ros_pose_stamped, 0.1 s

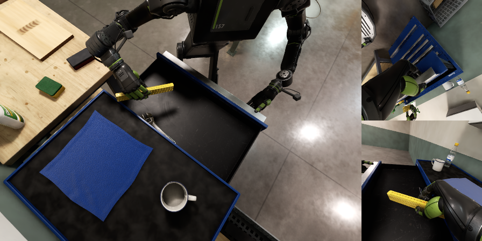R 271 -353 144, 5 49 -87, 95 23 19, 14, tips 15 30 125, 21 59 126, 4 59 125, -13 58 122, -27 59 109. L 383 125 62, 55 -77 32, -19 26 95, 3, tips 14 -40 123, 18 -60 125, 3 -56 125, -14 -64 123, -29 -67 109. Camera 625 -306 748, -33 11 -94, 14 99 7
right_pose: {position: {x: 0.2706, y: -0.3533, z: 0.1442}, orientation: {x: -0.579, y: -0.775, z: -0.220, w: 0.129}}
right_gripper: {position: 0.0142}
right_thumb: {thumb_x: 0.0148, thumb_y: 0.0301, thumb_z: 0.1246}
right_index: {index_x: 0.0209, index_y: 0.0594, index_z: 0.1257}
right_middle: {middle_x: 0.0038, middle_y: 0.0592, middle_z: 0.1252}
right_ring: {ring_x: -0.0129, ring_y: 0.0576, ring_z: 0.1221}
right_little: {little_x: -0.0274, little_y: 0.0589, little_z: 0.1088}
left_pose: {position: {x: 0.3833, y: 0.1247, z: 0.0621}, orientation: {x: 0.556, y: 0.176, z: 0.250, w: 0.773}}
left_gripper: {position: 0.0030}
left_thumb: {thumb_x: 0.0136, thumb_y: -0.0398, thumb_z: 0.1232}
left_index: {index_x: 0.0180, index_y: -0.0596, index_z: 0.1250}
left_middle: {middle_x: 0.0029, middle_y: -0.0560, middle_z: 0.1250}
left_ring: {ring_x: -0.0138, ring_y: -0.0642, ring_z: 0.1227}
left_little: {little_x: -0.0290, little_y: -0.0673, little_z: 0.1087}

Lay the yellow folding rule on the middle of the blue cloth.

right_pose: {position: {x: 0.3130, y: -0.3830, z: 0.1600}, orientation: {x: -0.649, y: -0.721, z: -0.229, w: 0.082}}
right_gripper: {position: 0.0000}
right_thumb: {thumb_x: 0.0158, thumb_y: 0.0412, thumb_z: 0.1221}
right_index: {index_x: 0.0210, index_y: 0.0543, index_z: 0.1241}
right_middle: {middle_x: 0.0038, middle_y: 0.0584, middle_z: 0.1244}
right_ring: {ring_x: -0.0129, ring_y: 0.0556, ring_z: 0.1211}
right_little: {little_x: -0.0275, little_y: 0.0584, little_z: 0.1088}
left_pose: {position: {x: 0.3839, y: 0.1263, z: 0.0633}, orientation: {x: 0.559, y: 0.181, z: 0.246, w: 0.771}}
left_gripper: {position: 0.0000}
left_thumb: {thumb_x: 0.0199, thumb_y: -0.0738, thumb_z: 0.1042}
left_index: {index_x: 0.0196, index_y: -0.0377, index_z: 0.1166}
left_middle: {middle_x: 0.0037, middle_y: -0.0514, middle_z: 0.1225}
left_ring: {ring_x: -0.0127, ring_y: -0.0552, ring_z: 0.1196}
left_little: {little_x: -0.0271, little_y: -0.0641, little_z: 0.1083}
